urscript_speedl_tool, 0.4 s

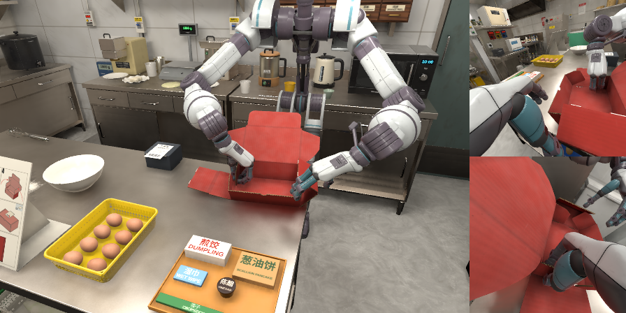R 3 642 981, -12 98 18, 92 17 -34, 0, tips 18 46 153, 30 61 153, 5 66 152. L 235 560 785, -25 91 33, 90 9 44, 108, tips 21 7 153, 30 -122 154, 6 -122 155. Base. Camera 1464, -1 49 87, 100 2 0

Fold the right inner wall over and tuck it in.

speedl(in_tool([0.000, 0.000, 0.000, 0.00, 0.00, 0.00]), a=5) # right
rq_move(254) # right
set_thumb([0.000, 0.000, 0.000]) # right
set_index([0.000, 0.000, 0.000]) # right
set_middle([0.000, 0.000, 0.000]) # right
speedl(in_tool([-0.011, 0.017, 0.081, 0.07, 0.06, -0.09]), a=5) # left
rq_move(23) # left
set_thumb([0.000, 0.000, 0.000]) # left
set_index([0.000, 0.000, 0.000]) # left
set_middle([0.000, 0.000, 0.000]) # left
set_base([0.000, 0.000, 0.000])
